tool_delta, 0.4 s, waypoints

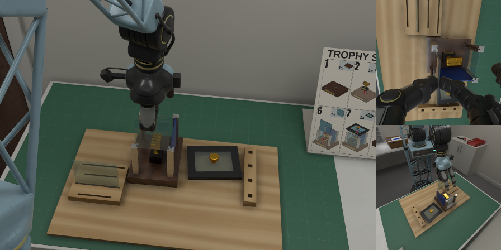R -60 730 769, 0 99 11, 10 -11 99, 0, tips 0 -11 174, 30 95 176, 0 8 177, -30 95 176. Camera 963, 2 70 72, 100 -3 0

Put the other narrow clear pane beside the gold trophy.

R499495534496500500500t500525485i500500500m500460473r500500500
